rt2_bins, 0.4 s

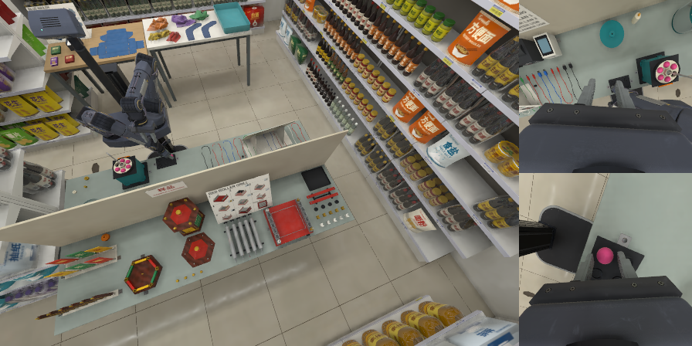R 280 164 33, -10 18 -98, 89 46 0, 44. L 464 197 482, 19 -7 -98, -34 -94 0, 37. Base. Camera 1259 524 1399, -40 18 -90, 34 94 5

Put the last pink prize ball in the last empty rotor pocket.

0 128 128 125 128 128 128 245 128 128 128 128 128 128 169 128 128 128
